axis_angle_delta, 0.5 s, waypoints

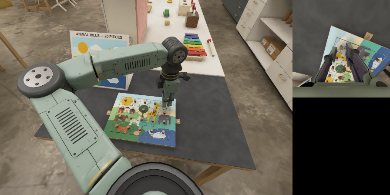R 638 -16 52, 0 0 -100, -94 -35 0, 26. Base. Camera 233 11 528, 65 10 -75, 15 -99 0

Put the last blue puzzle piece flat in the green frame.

position: -6.3 6.2 4.1; rotation: 0.04 0.99 0.13 0.2; gripper: 4.2
base: 0.0 0.0 0.0
